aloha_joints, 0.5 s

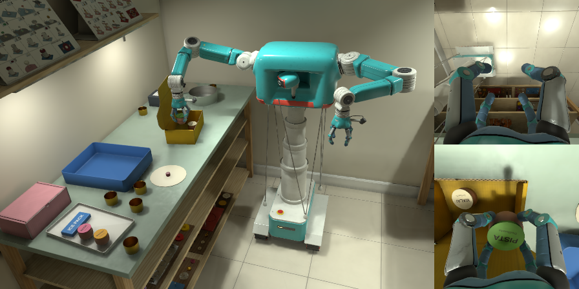R joints 16 106 -33 102 103 -69 42, 334 -573 146, 0 1 -100, 83 -56 0, 52, tips 0 -33 123, 32 0 123, 0 32 123, -33 0 123. L joints 75 67 -71 111 -88 86 104, 432 268 171, -1 0 -100, 72 69 0, 68, tips 0 41 123, 41 0 123, 0 -40 123, -40 0 123. Torso joints 459. Base. Camera 1977 305 1084, -79 -33 -52, -34 94 -8
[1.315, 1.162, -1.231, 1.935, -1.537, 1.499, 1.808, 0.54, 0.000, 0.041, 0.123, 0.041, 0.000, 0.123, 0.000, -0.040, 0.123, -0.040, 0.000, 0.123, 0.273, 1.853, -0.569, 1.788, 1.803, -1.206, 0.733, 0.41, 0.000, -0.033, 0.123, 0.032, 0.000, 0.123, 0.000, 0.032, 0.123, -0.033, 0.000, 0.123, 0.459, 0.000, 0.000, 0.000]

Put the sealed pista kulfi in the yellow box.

[1.316, 1.161, -1.231, 1.934, -1.538, 1.499, 1.809, 0.54, 0.000, 0.041, 0.123, 0.042, 0.000, 0.122, 0.000, -0.041, 0.123, -0.041, 0.000, 0.123, 0.128, 2.175, -0.900, 1.874, 2.142, -0.770, 0.379, 0.29, 0.000, -0.021, 0.119, 0.016, -0.003, 0.117, -0.001, 0.016, 0.118, -0.016, -0.003, 0.118, 0.459, 0.000, 0.000, 0.000]
